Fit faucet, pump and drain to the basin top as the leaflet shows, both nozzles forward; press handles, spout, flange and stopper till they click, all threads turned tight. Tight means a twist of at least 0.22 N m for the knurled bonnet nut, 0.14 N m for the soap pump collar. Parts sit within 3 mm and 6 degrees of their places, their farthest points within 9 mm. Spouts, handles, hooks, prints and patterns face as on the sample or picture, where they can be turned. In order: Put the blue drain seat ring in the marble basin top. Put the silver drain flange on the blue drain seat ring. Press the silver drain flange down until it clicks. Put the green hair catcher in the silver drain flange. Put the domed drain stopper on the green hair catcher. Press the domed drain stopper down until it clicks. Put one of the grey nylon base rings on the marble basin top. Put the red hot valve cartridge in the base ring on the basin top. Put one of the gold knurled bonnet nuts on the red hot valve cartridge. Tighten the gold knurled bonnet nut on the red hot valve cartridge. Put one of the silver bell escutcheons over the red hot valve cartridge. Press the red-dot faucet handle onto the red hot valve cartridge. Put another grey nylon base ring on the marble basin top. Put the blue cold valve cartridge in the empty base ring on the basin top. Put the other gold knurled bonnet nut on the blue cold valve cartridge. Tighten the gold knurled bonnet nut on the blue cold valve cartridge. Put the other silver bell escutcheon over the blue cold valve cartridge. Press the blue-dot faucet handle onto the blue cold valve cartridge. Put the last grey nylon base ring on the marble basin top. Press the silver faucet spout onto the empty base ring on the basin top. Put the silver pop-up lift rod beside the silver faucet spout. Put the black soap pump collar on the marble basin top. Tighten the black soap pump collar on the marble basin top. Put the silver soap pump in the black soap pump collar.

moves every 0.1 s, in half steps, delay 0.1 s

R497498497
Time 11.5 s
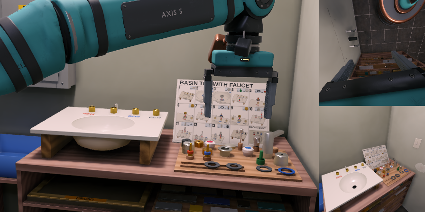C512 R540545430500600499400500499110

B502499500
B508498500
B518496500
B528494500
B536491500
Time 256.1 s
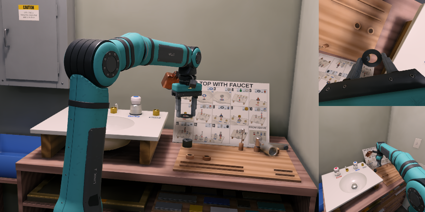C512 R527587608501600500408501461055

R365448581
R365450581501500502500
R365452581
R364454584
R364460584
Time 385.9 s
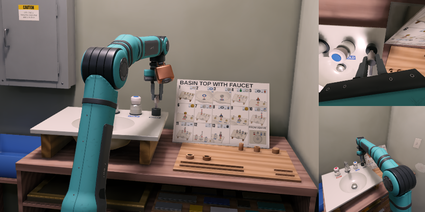C512 R500581648501600495599500516023

R499512498
R497512499
R497510499
R497510499
R499510498
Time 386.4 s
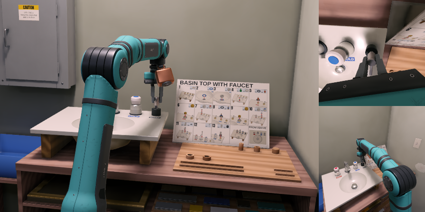C512 R500584648501600495599500516023

R498512496
R498512496
R497512497
R497508499
hold
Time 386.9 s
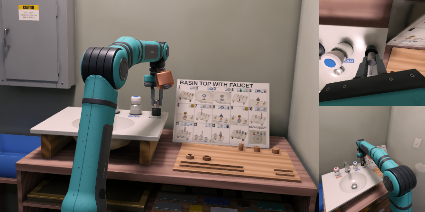C512 R500587648501600495599500516023

hold
hold
R499498498500500500515
hold
hold
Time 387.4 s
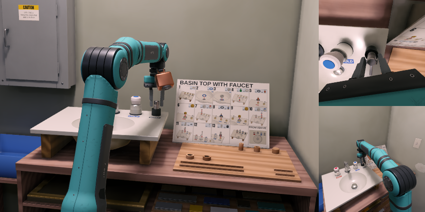C512 R500588648501600495599500516038

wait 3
R497486497
R497470497
R497438497
R498412494
R494388485
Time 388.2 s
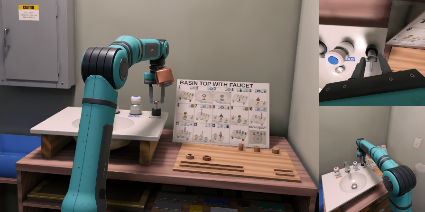C512 R500582648501600495599500516038

R487380473
R476382452
R468394431
R459416411
R453436400500498500540
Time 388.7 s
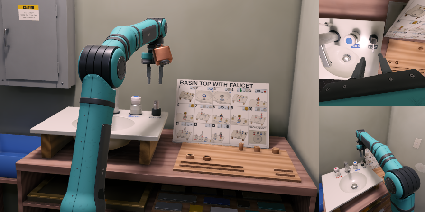C512 R497560640501600495599500516038

R454460402500498500540
R458474413500500500530
R469488435
R479494454
R489498474
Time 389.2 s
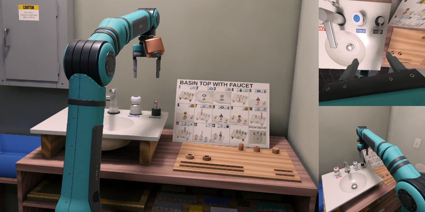C512 R489553623501600495599500516080

R495498487
hold
hold
hold
hold
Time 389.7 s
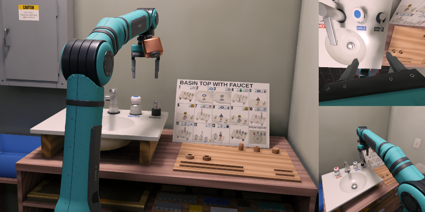C512 R488553621501600495599500516080

hold
hold
hold
hold
hold
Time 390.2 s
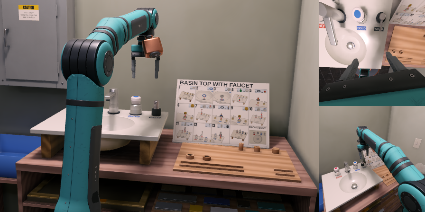C512 R488553621501600495599500516080

done
